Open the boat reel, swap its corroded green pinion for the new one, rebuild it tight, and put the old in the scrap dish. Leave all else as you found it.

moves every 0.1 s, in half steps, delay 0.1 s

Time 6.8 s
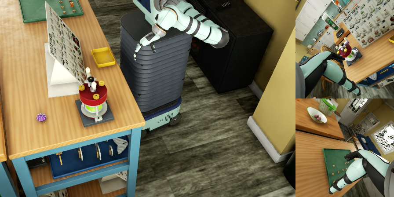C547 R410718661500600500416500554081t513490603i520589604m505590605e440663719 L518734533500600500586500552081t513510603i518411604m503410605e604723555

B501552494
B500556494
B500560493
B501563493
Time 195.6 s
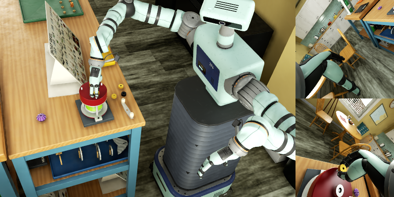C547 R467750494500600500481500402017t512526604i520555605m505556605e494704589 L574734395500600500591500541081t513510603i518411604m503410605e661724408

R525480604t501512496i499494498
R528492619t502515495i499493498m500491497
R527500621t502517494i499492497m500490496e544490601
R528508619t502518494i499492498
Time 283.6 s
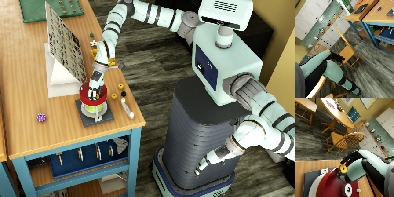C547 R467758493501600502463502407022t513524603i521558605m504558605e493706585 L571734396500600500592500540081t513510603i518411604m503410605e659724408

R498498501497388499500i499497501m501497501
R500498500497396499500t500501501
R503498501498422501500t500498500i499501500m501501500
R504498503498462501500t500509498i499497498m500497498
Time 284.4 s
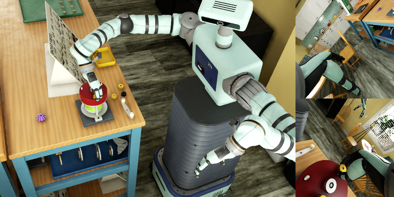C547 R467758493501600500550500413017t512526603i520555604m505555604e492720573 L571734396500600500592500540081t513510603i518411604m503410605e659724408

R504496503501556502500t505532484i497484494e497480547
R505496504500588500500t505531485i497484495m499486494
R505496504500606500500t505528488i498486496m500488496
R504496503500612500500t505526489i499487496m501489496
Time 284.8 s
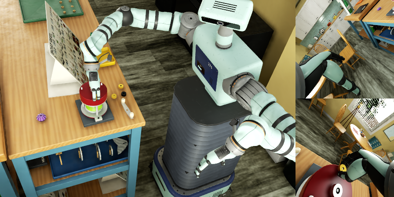C547 R467758493500600501492501400016t512526603i520555605m504554604e492712584 L572734396500600500592500540081t513510603i518411604m503410605e659724408

R505498502498612501500t504522492i499489497m501491497
R504498500498612501500t504515495i498492498m500493497
R504498500500614500500t505509498i498495499m500495499
R501498502501618502500t505506499i499497500m499496499
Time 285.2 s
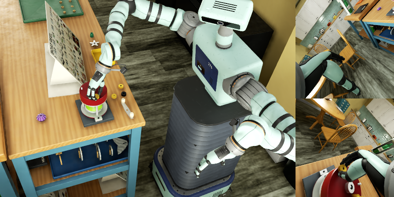C547 R468758492502600500420501441016t511527604i520554605m506557605e495698580 L572734396500600500592500540081t513510603i518411604m503410605e659724408

R499498503501618502500t504504499i499498499e528448398
R498498505501618502500
R499496507503618501500t503504499
R499496507504616503500t502503500i499499500m500496499
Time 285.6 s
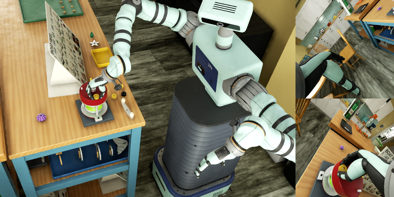C547 R467758492501600499403502526018t514526604i520555605m505557605e502689557 L571734395500600500592500540081t513510603i518411604m503410605e658724408

R503496505504606503500t499501500i500499500m500501500
R504494503501566502500t499501499m500503500
R503494501501490502500t499500500i500499500m500504501
R500498504500428500500t500498500i500500499m500504501
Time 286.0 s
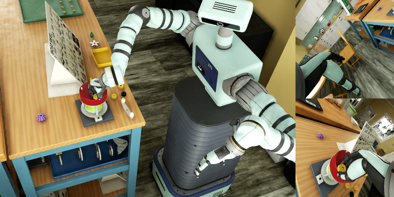C547 R467758492500600500422500563021t512524604i520557605m505559605e507689546 L571734395500600500592500540081t513510603i518411604m503410605e658724408

R501498506500398500500i500501500m500503501
R503496505500386500500t500498500i500501500m500501500
R502496504499382498500
R501496502499382498500
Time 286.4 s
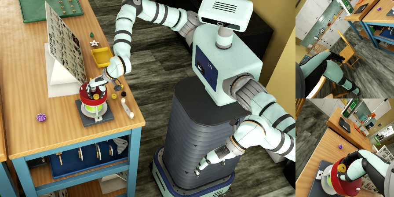C547 R468758493501600501401501485025t512522604i520559605m505561606e498692568 L572734396500600500592500540081t513510603i518411604m503410605e658724408

R502498504498382501500e475552596
R500496504498386501500t500503500m500494499
R498496505497396499500
R497498504496430500500m500494500
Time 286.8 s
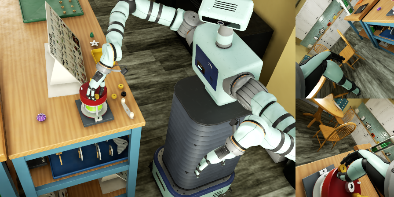C547 R468758493500600501446501416022t512524604i520558605m505558606e494703584 L572734396500600500592500540081t513510603i518411604m503410605e659724408

R499498503496492500500t501505498i499496499m500497498
R504498503500550500500t502517494i498490497m500492496
R505496502502588499500t503528488i498485495m500488494
R504496500500600500500t505531485i498482494m500485493
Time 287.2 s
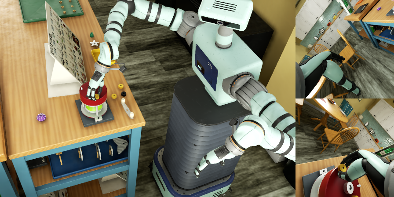C547 R467758493501600501426501432016t510528603i520556605m505556604e495699582 L571734396500600500592500540081t513510603i518411604m503410605e659724408

R503494501499586503500t508531484m499484493e516458435
R501494502499560503500
R500494504500530500500t513528486i496486495
Rt515525488i496489496m500485494
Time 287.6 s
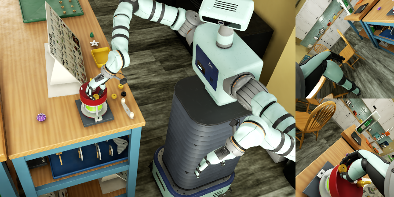C547 R468758492501600500404500472013t505529602i521553604m504556604e497693572 L571734395500600500592500540081t513510603i518411604m503410605e659723408

R500494504501502502500t515521491i497490497m500489496
Rt515518493i498492497m500491497
Rt514515495i498493498
Rt513513496i497493498m500492497
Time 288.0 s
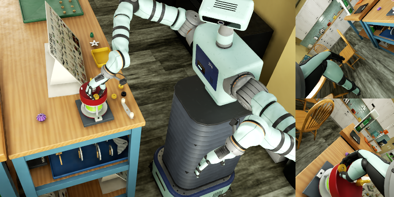C547 R467758493500600500404500472015t508528603i521555605m505556605e497693572 L571734396500600500592500540081t513510603i518411604m503410605e659723408

Rt513512496i497493498m500493497
Rt512512496i498494498m500494498
R500494500t513514495i498493498m499493498
Rt513520492i498490497m499491497
Rt513525489i498487496m499489496
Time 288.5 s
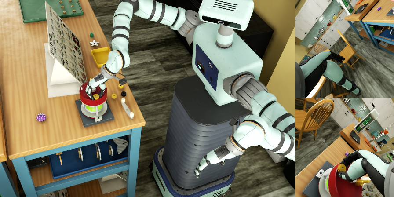C547 R467758493500600500404500472016t510526604i520555605m505555605e497693571 L571734396500600500592500540081t513510603i518411604m503410605e659723408

Rm500490495
R501498502500500500500i498488496m500491496
hold
hold
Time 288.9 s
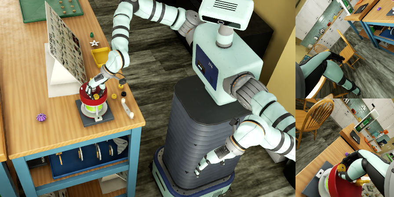C547 R467758493500600500404500472015t510527604i520555605m504554604e497693572 L571734396500600500592500540081t513510603i518411604m503410605e659723408

hold
R502496499t512523490m500492497
Rt506512496i499494498m500496498
Rt500499500i500501500m501500500
Rm500501500
Rt501499500i500502500m500501500
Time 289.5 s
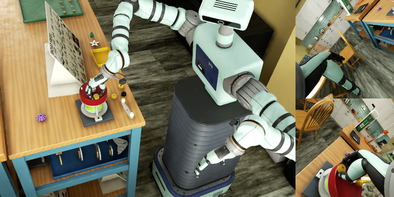C547 R467758493500600500404500472018t508525604i521556605m505555604e497693572 L571734396500600500592500540081t513510603i518411604m503410605e659723408

Rt502500500m499501500
hold
R504496503500484500500t502498500i500502500m500503500
R503496501499460498500i500501500
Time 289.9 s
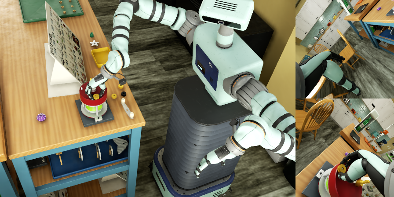C547 R467758493500600500405500470020t509524604i521557605m504556605e497693571 L572734396500600500592500540081t513510603i518411604m503410605e659723408

R501496502499430498500t501498500
R500498504500402500500t502499500i499501500m501501500
R499498507498404501500t503503501i499496501m501497501
R498496505497424499500
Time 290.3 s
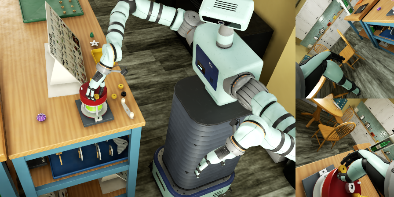C547 R467758493500600501443501418023t512522604i520558605m505559605e494702584 L571734396500600500592500540081t513510603i518411604m503410605e659723408

R501496502497474499500i500495500m501496500
R503498501500536500500t501507499i500496499m500497499
R503498501500580500500t502521492i499490496m500491496
R503496501500604500500t503531485i498485494m499486493
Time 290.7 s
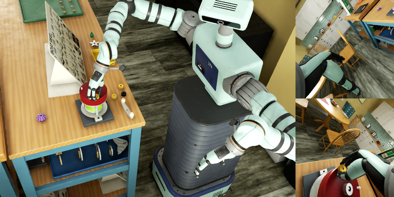C547 R467758492501600500431501428017t512526604i520554605m506557605e494700582 L571734396500600500592500540081t513510603i518411604m503410605e659723408

R501496502500606500500t504526488i498488496m499486494e520448422
R499496503499594503500t507524490i497490497
R497494504499564503500t511522491
R498494505500528500500t513520492i497493497m499488495
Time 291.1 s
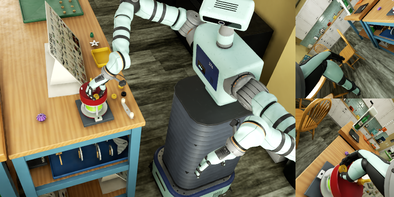C547 R468758492500600500401500486014t504528603i521551605m505557605e498691567 L572735395500600501592500540081t513510603i518411604m503410605e659723408

R500494509500508500500t514516494i498496498m499491496
R500494509t515512496i498498499m500493497
R503496505500500500500t514509498i498498500m500494498
R502496504i498497499m500493497
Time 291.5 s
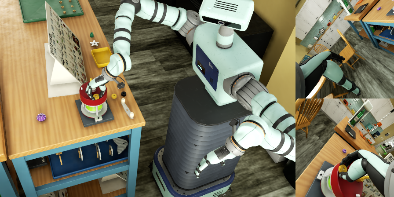C547 R467758492499600500401499489016t509527603i521555605m505556605e499690567 L571734396500600500592500540081t513510603i518411604m503410605e659723408

Ri498494498m500494498
Ri498493498
hold
R503496501500500500500
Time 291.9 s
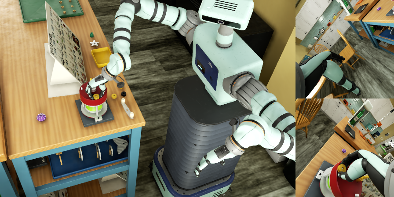C547 R467758493500600500401500489017t510526604i520555605m505555604e499690567 L571734396500600500592500540081t513510603i518411604m503410605e659723408

hold
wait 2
R503496501499502498500t506507498i499496499m500497499
R503496501499504498500t502502500i500499500m500499500
Rt500499500i500501500m500501500
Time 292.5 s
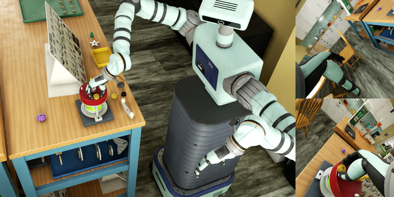C547 R467758493500600500401500489017t510525604i520555605m505555604e499690566 L571734396500600500592500540081t513510603i518411604m503410605e659723408

R503490501t500499500i500502500m500502500
R505464504t501498500i500502500m500502500
R508440516500496500500t501501500i500499500m500499500
R524450555500474500500t501495500i500503500m500504500
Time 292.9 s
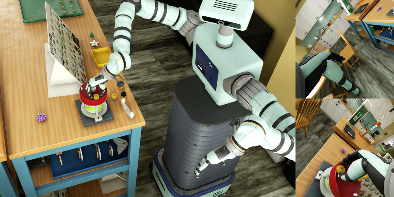C547 R468753493500600500401500490021t510523604i520557605m505558605e500687569 L571734395500600500592500540081t513510603i518411604m503410605e659723408

R540470594499454498500t502494500i500504500
R546486616499446498500
R548496619500446500500i500503500
R549510616502442499500m500501501
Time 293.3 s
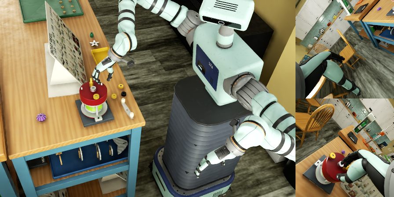C547 R476747513499600499410499457030t512518604i520561606m506561605e502688601 L571734396500600500592500540081t513510603i518411604m503410605e659723408

R548526610501438497500
R543554595501438497500
R534580579502438499500t501499500
R523592558501444497500
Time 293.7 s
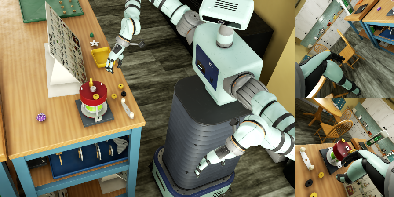C547 R486756535500600500438500421032t512518604i520562606m506562606e513697627 L572734396500600500592500540081t513510603i518411604m503410605e659723408

R516590539499452498500
R512580528500462500500e498520505
R511566521500470500500e494518501
R508548516500476500500e493518499
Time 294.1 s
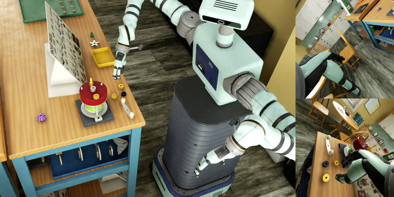C547 R489776543500600500468500405032t513517604i520562606m506562606e514703630 L571734396500600500592500540081t513510603i518411604m503410605e659723408

R507534514500482500500
R505518509500490500500
R502504504
hold
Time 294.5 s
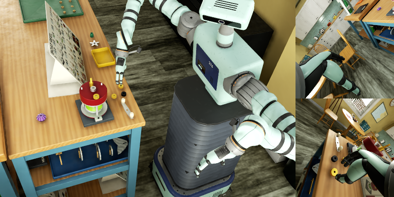C547 R490783545500600499479500402032t513517604i520562606m506562606e513705630 L571734396500600500592500540081t513510603i518411604m503410605e659723408

R503498501
hold
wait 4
R501500502
hold
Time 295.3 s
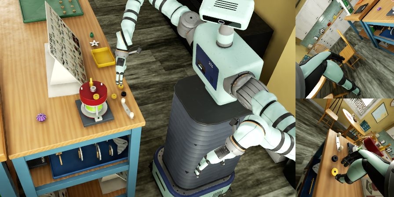C547 R490783545500600500479500402032t513517604i520562606m506562606e513705630 L571734396500600500592500540081t513510603i518411604m503410605e659723408

hold
hold
R505516502
R505536502
R504540503
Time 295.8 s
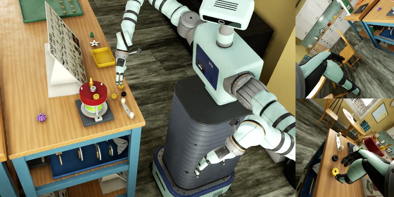C547 R491786545500600500479500402032t513517604i520562606m506562606e512707629 L571734396500600500592500540081t513510603i518411604m503410605e659723408

R503532501t500502501i500496500m500497500
R501520502t500508501i500494500m500491500
R501510502t500510500m500494500
Rt500506500i500494500m500494500
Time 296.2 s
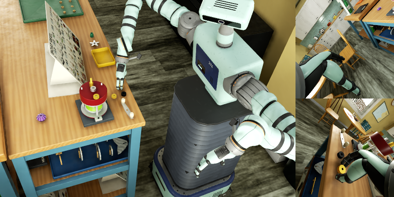C547 R491793545500600500479500402024t513521605i520558606m506557606e510710628 L571734396500600500592500540081t513510603i518411604m503410605e659723408

Rt500501500i500494500m500499500
Rt500507498i499497499m500495498
Rt501515495i499495498m499492497
Ri499496498
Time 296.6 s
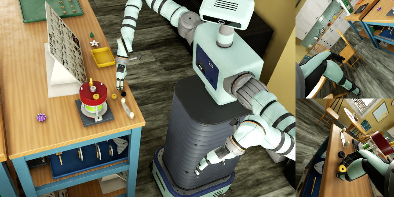C547 R491793545500600500479500402019t513523605i520554606m506555606e510710628 L571734396500600500592500540081t513510603i518411604m503410605e659723408

Rt501514496i499494498
R503492501m500492497
R503464501
R499434498500498500500
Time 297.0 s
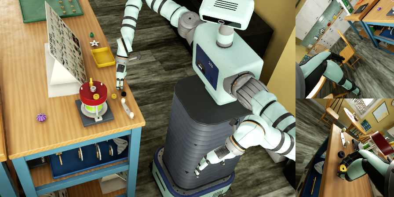C547 R491792545500600500479500402017t513525604i520554605m505555606e511708629 L571734396500600500592500540081t513510603i518411604m503410605e659723408

R486410487501488502500
R472396472503480501500t501515495m500491496
R462390461502474499500t501517495i499493498m500490496
R456392455499468498500t501519494i499492498m500489496
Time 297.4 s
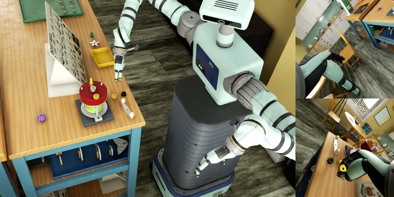C547 R486771541499600501489501401017t513525604i520554605m505555605e511702627 L572734396500600500592500540081t513510603i518411604m503410605e659723408

R455394451497466499500e469480449
R452396451499468498500e465478437
R445410443500466500500
R435428432500464500500
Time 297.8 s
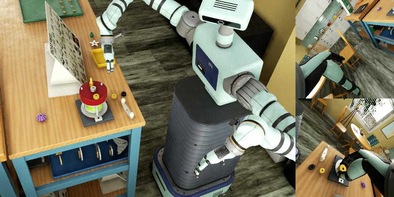C547 R475748530500600501515501401016t513525604i520554605m506555606e503698613 L571734396500600500592500540081t513510603i518411604m503410605e659723408

R425452424500466500500e444534376 Le499500498
R418476421498468501500e451556358
R427500430498472501500e466558351
R437512440501476502500e492548346
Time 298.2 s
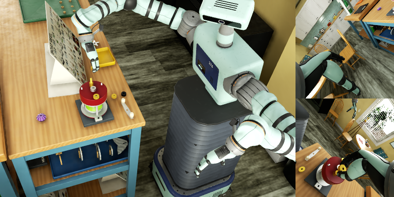C547 R460739515501600500539500408016t513525604i520554605m506555606e494704590 L571734396500600500592500540081t513510603i518411604m503410605e659723408

R459530460501484502500e504540378
R484552481e504544439
R495554498e500544482
R498542505t500515495i499494498m499490496e498536496
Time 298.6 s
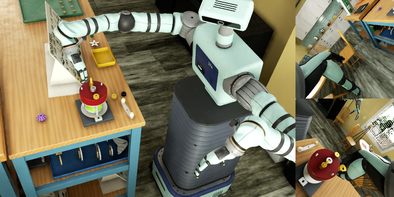C547 R450748504501600500551499414016t513525604i520554605m506555606e493716566 L572734395500600500592500540081t513510603i518411604m503410605e659724408

R501526506t500513496i499495498m499491496e499524498
R502510504e502514495
R503500501e503508492
Ri499495499e501506493
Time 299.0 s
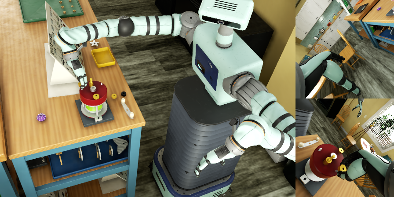C547 R450753505500600500550500414017t513525605i520554605m506555605e493720566 L571734396500600500592500540081t513510603i518411604m503410605e659724408

hold
hold
hold
hold
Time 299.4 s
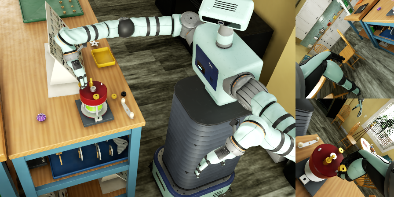C547 R450753505500600500550500413017t513525605i520554605m506555605e493720566 L571734396500600500592500540081t513510603i518411604m503410605e659724408

hold
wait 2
R503498505
hold
hold
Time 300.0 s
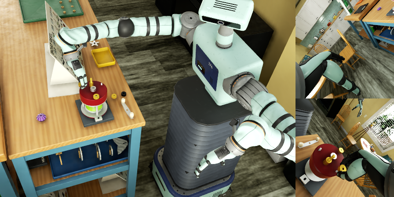C547 R450753505500600500550500413017t513525605i520554605m506555605e493720567 L571734396500600500592500540081t513510603i518411604m503410605e659724408

hold
R505502504
R505508506
R503508505
R502506504
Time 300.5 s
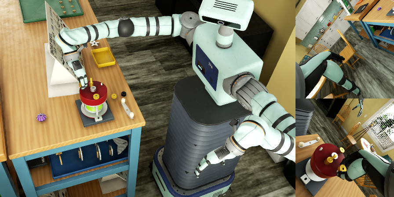C547 R450755505500600500550500413017t513525605i520554605m506555605e492722568 L571734396500600500592500540081t513510603i518411604m503410605e659724408

R504504503
R504504503
Rt500515495i499494498
Rt500518494m499491497
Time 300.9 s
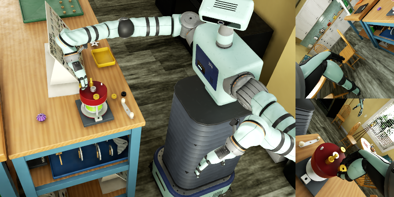C547 R450756505500600500550500413017t513525605i520553605m505554605e492722568 L572734396500600500592500540081t513510603i518411604m503410605e658724408

Rt500520493i499493498m499490496
hold
hold
R499500503
